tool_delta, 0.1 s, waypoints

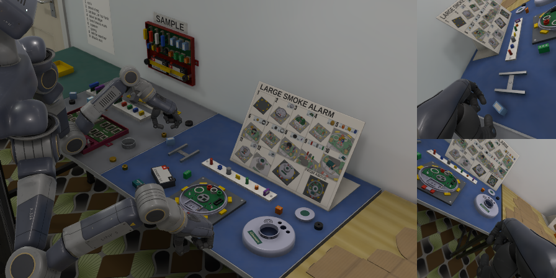R -43 955 1011, 0 100 0, 83 0 56, 11, tips 17 28 106, 17 65 108, 6 43 74, -10 40 66, -21 39 60. L -155 1014 1692, 4 100 -1, -100 4 5, 11, tips 17 -29 107, 18 -66 108, 6 -44 74, -10 -40 66, -22 -39 60. Base. Camera 1070, 0 53 85, 100 1 0

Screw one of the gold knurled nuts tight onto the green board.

R500501499500500500501t500500500i500499500m500500500r500500500l500500500 L459519519500500502499t500500500i499500500m499500500r500500501l500500499 B500500500
